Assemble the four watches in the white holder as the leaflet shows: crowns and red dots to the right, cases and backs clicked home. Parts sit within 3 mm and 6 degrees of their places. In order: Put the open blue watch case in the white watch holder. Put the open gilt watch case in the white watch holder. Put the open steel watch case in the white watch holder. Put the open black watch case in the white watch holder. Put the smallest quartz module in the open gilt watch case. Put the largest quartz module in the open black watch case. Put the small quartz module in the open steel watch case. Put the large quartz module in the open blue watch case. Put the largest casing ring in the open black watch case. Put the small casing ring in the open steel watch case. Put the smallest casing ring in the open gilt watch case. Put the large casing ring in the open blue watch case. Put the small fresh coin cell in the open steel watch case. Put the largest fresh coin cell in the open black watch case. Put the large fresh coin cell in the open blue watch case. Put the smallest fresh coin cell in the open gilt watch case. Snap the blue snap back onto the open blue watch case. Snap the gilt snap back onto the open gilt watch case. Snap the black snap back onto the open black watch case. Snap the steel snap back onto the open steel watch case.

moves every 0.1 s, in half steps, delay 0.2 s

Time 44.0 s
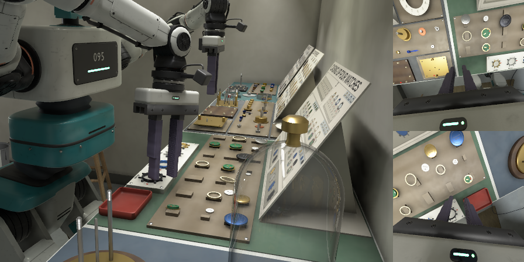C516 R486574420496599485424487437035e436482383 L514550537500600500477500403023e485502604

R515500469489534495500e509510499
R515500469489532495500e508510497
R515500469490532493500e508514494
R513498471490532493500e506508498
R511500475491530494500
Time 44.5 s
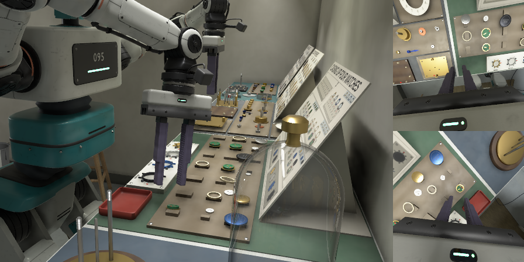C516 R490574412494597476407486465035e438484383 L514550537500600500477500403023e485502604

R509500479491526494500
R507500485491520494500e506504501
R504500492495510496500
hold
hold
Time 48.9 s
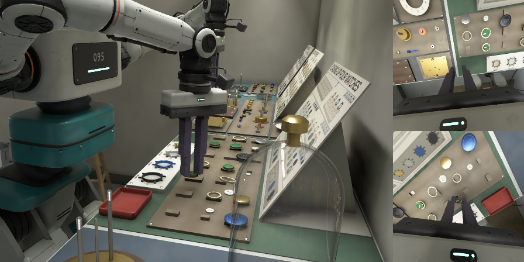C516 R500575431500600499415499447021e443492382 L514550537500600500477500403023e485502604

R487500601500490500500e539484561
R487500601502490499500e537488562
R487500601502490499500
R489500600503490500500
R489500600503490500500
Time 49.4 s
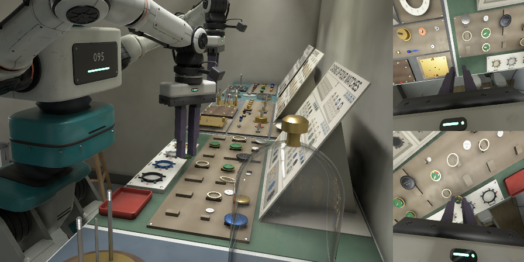C516 R497575459500600499421500439021e454488397 L514550537500600500477500403023e486502604

R487500598500490500500
R488500595500492500500e522496578
R489500587502492499500
R491502569502492499500
R493506547502492499500
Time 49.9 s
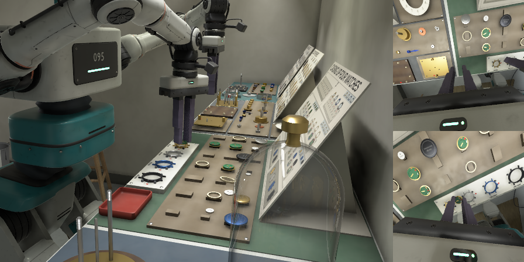C516 R494575486499600499426499433021e463488418 L514550537500600500477500403023e486502604

R498510524
R499512506
R502508499
hold
R500500500
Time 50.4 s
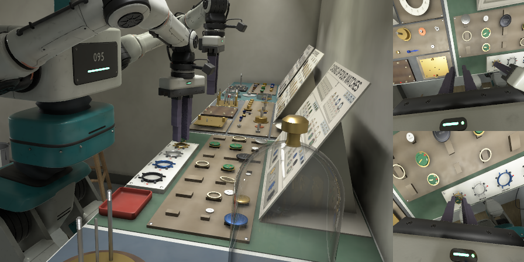C516 R492577495500600500429500429021e466489427 L514550537500600500477500403023e485502604

hold
R500502500
R500506500
R500512500500502500500
R501516502
R500514500
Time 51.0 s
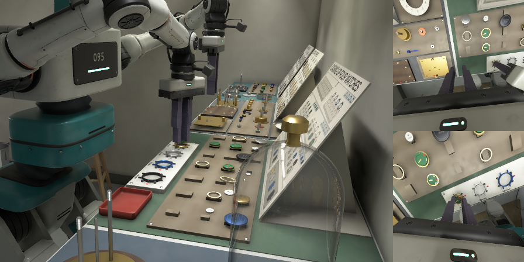C516 R492578495500600500429500430021e466490427 L514550537500600500477500403023e485502604

R500508500
hold
hold
R500502500500500500510
R500500500500500500508
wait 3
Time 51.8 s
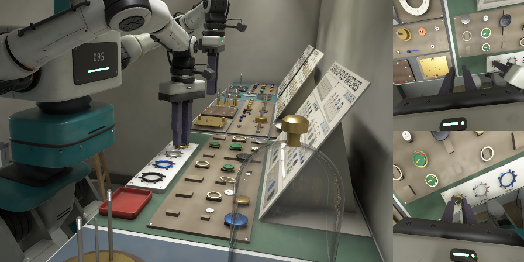C516 R493580495500600500429500430021e467491428 L514550537500600500477500403023e485502604

hold
hold
hold
R500486500
R499470496500498500500 L500502497500500500523
R497450475500494500500 L509512481
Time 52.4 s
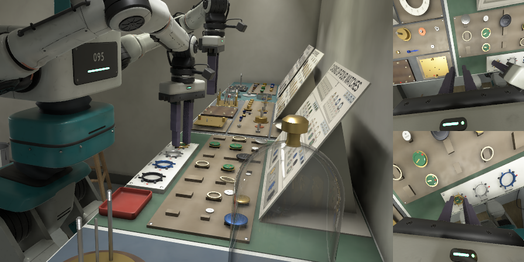C516 R493579495500600500429500430029e467491428 L514550537500600500477500403023e485502604

R494438450500492500500 L517522463
R491444427501488502500e469472431 L523532444
R490458408498486501500 L529540432500500500500
R488478402498486501500 L533542429
R489494404498486501500 L534542428
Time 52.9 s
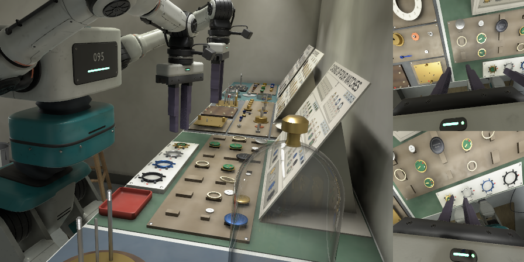C516 R491566482500600500434501425029e461485417 L518556527500600500477500403046e490501598

R489502404498486501500 L533542426e537496436
R489500404498486501500 L531542428
R487500403498486501500e451512426 L529540432
R488500402498488501500e447514430 L527538438
R489490404500488500500e443516435 L522528452
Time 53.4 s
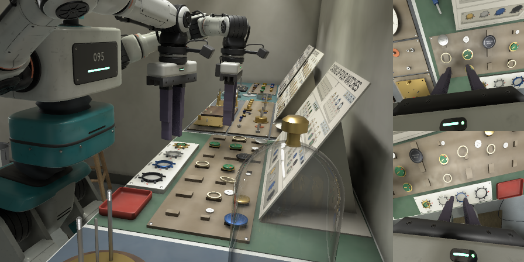C516 R488564455500600500445500416029e450487393 L527568507500600501477501403046e502500580

R489482404498486501500e438514439 L517518465
R488478405498486501500e440516448 L509510481
R489476404498486501500e440518452
R489476404498486501500e441518459
R489476404498486501500
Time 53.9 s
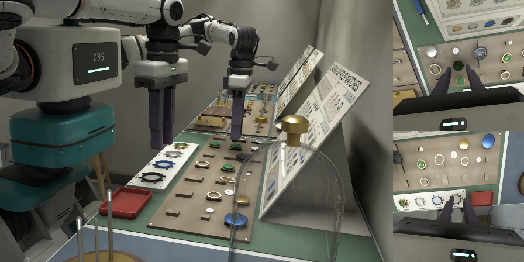C516 R484560428500600501457501410029e433491375 L531574498500600500477500403046e506502568

R489476404498486501500
R491476405497488500500
R490478408497488500500
R492478417498486501500e462510485
R495484435498488501500
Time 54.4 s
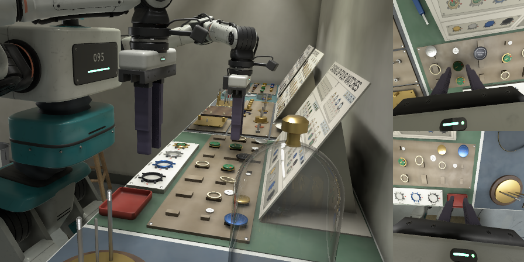C516 R481554402500600500469501405029e417498365 L531574498500600500477500403046e506502568

R496488454497492500500
R498494477
R498498494500498500500
R500500500
hold
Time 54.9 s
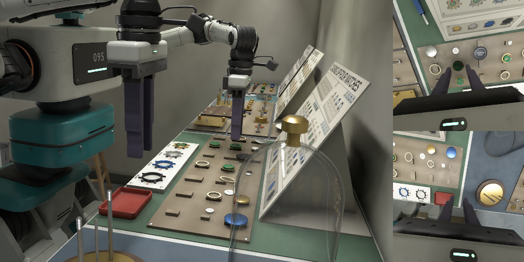C516 R479550389500600500477500403029e411500363 L531574498500600500477500403046e506502569

L500502500
L500518500
L498536501
L500534503
L501522502
L500510500
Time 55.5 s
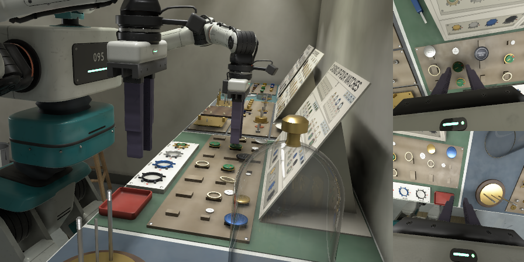C516 R479550389500600500477500403029e411500363 L531578498500600500477500403046e507504569

L500504500
hold
L500500500500500500476
hold
hold
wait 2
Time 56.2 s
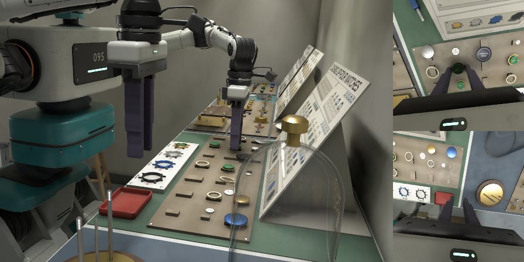C516 R479550389500600500477500403029e411500363 L531581498500600500477500403046e507505569

hold
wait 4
L500486500
L498472497
L483474480500504500500
L464484457500508500500e502482469
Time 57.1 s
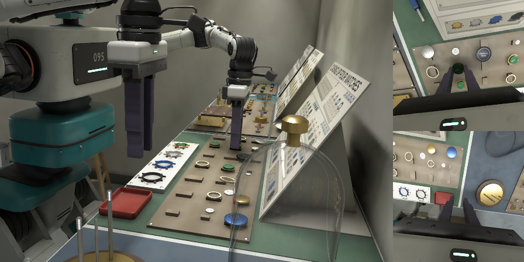C516 R479550389500600500477500403029e411500363 L531579498500600500477500403033e507505569

L449490436500510500500e505482449
L438492424500512500500e507486438
L432498421500512500500e505490432
L431500419498512501500e501490427
L433500418498512501500
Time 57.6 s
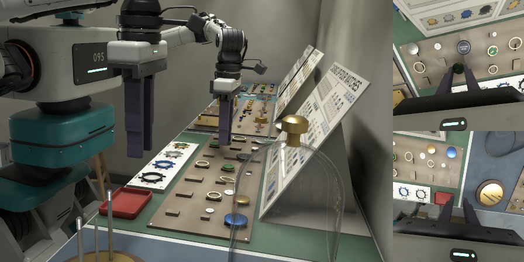C516 R479550389500600500477500403029e411500363 L520575485501600500470501405033e508501559

L433498418498512501500
L431500419498512501500
L434500419498512501500
L434500419500512500500e478496415
L434500419499512498500e472496417
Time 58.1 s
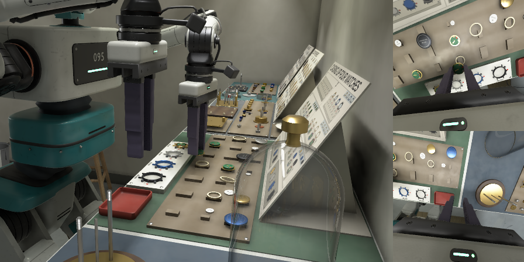C516 R479550389500600500477500403029e411500363 L501575463500600500459500409033e507499537

L436500423497512500500e471502422
L442500431498512501500e469504431
L456502446498510501500
L469506461497508500500
L483510480
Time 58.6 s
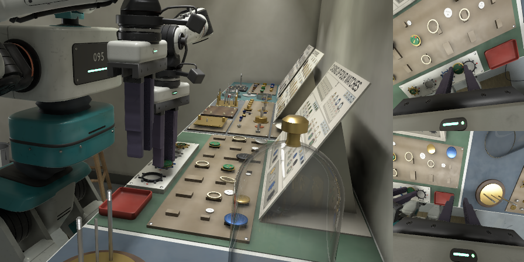C516 R479550389500600500477500403029e411500363 L483575442500600501449501414033e499499514

L496512495
L501510502
L501504502
L500500500
hold
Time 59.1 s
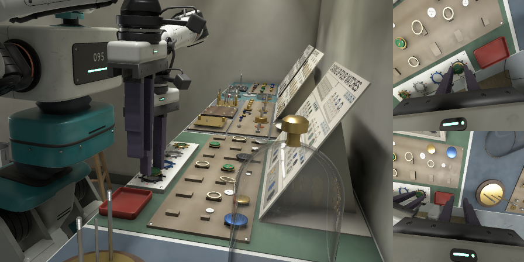C516 R479550389500600500477500403029e411500363 L479577436500600499446500416033e496501509

hold
L498506501500502500500
L498512501500504500500
L498516501
L500514500
L500508500
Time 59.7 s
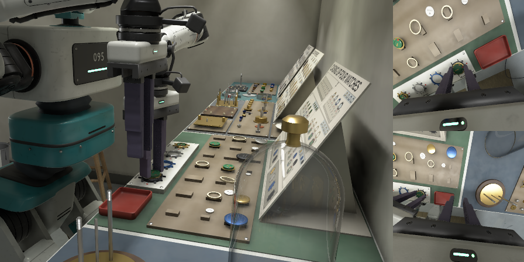C516 R479550389500600500477500403029e411500363 L479579437500600500444500417033e497502509

hold
hold
L500504500500500500510
L500500500500500500508
hold
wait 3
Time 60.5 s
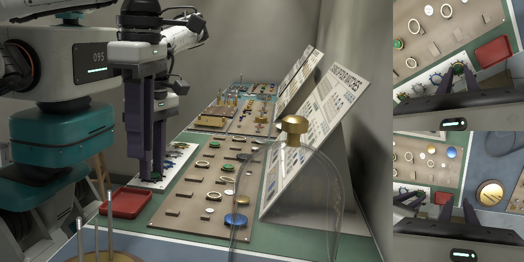C516 R479550389500600500477500403029e411500363 L479580437500600500444500417036e497503509

hold
hold
L500486500
L503474500500500500497
L521474509500494500500
L543482518500488500500
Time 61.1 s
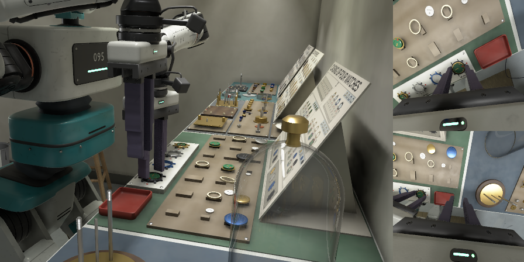C516 R479550389500600500477500403029e411500363 L479578437500600500444500417041e497502509

L563488529501486502500e516490535
L575492535501484502500
L580494536500482500500
L581500537502482499500
L581502537502482499500
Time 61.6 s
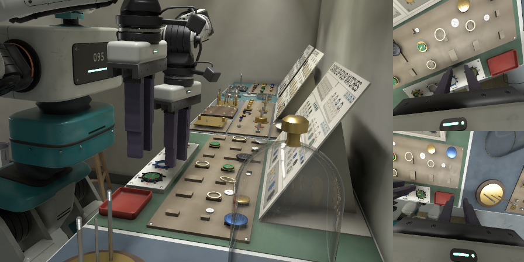C516 R479550389500600500477500403029e411500363 L494573443499600500455499411038e500500517

L580500536500484500500
L575500535500484500500
L568500532502484499500
L555500524500486497500e505498516
L539500516499488498500e503496510
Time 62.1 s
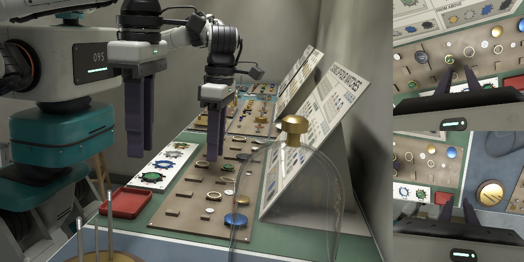C516 R479550389500600500477500403029e411500363 L516574453499600500470500405038e505503526

L521500509
hold
L500500500502500499500
hold
L500502500
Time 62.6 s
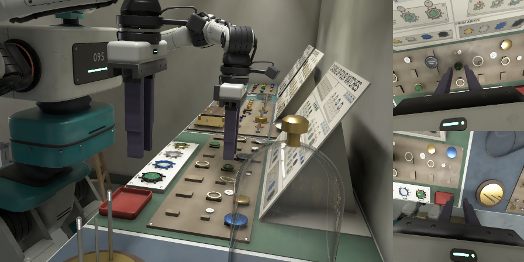C516 R479550389500600500477500403029e411500363 L523574456500600500477500403038e506503529

L500518500
L497536500
L500534500
L500522500
L500510500
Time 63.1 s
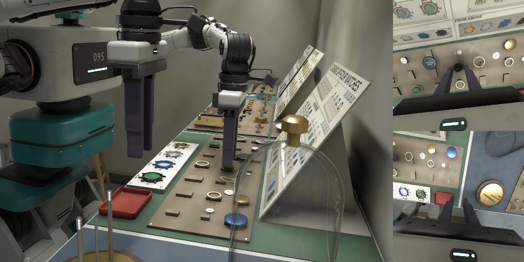C516 R479550389500600500477500403029e411500363 L523579456500600501477501403038e506504529

hold
hold
L500500500500500500476
hold
hold
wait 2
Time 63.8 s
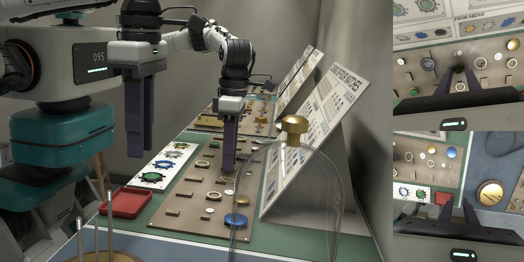C516 R479550389500600500477500403029e411500363 L523581456500600500477500403038e507506529

hold
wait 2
L500484500
L497472502500502500500
L479474512500512500500
L458484523500522500500e502480530
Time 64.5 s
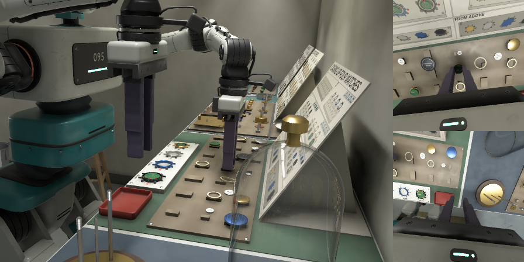C516 R479550389500600500477500403029e411500363 L523579456500600500477500403025e507506529

L439490535500530500500e502476543
L425494542501534502500
L420496546501536502500
L420498546501536502500
L424500545501534502500
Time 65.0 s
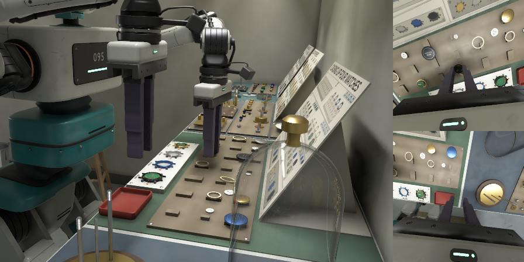C516 R479550389500600500477500403029e411500363 L510575463501600500456500410025e507500538

L431500541502534503500e498492528
L445504530502530503500e499494518
L461506521501524502500
L481510511
L495512504501504502500
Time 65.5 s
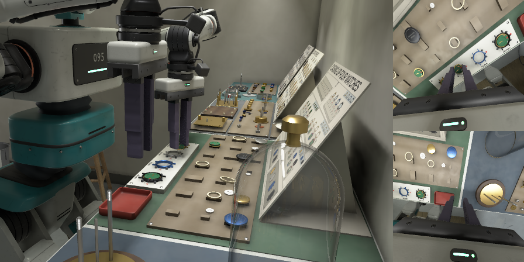C516 R479550389500600500477500403029e411500363 L491575475501600500430500429025e507498547

L500510500
hold
hold
hold
L500506500
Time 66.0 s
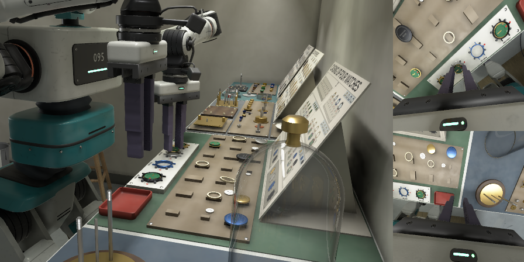C516 R479550389500600500477500403029e411500363 L488577476500600501426500433025e508499548

L500512500
L500516500
L500514500
L500508500
hold
L500506500500500500500
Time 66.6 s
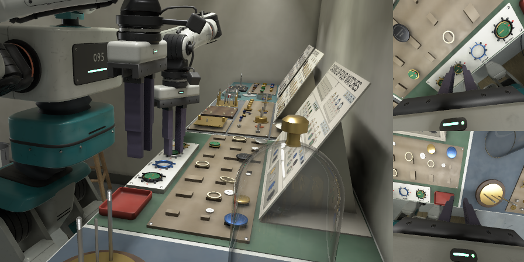C516 R479550389500600500477500403029e411500363 L488580476500600500426500433025e508501547

hold
L500506500500500500510
L500502500500500500508
L500500500
hold
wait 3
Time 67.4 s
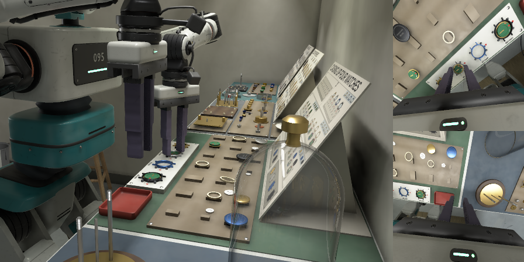C516 R479550389500600500477500403029e411500363 L488580476500600500426500433035e508501548

hold
L500486500
L504474502500500500509
L518474514500494500500
L534482530500486500500
L550488545500482500500
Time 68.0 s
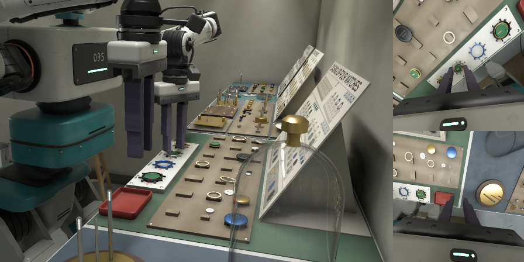C516 R479550389500600500477500403029e411500363 L489577476500600500426500433033e508500548

L560492555500480500500e494500566
L564494557500480500500e491500566
L564498557500480500500
L561500557502480499500
L555502552502482499500
